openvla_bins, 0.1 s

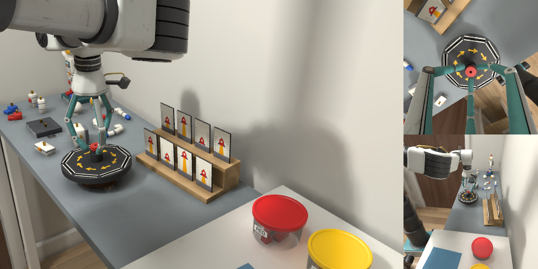R -267 29 1004, -4 89 45, -47 38 -80, 34, tips 0 -23 199, 20 12 200, -21 12 200. Base. Camera 583, 4 -89 -45

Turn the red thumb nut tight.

128 128 128 129 93 110 41 128 130 128 126 127 128 130 127 128 128 128 128
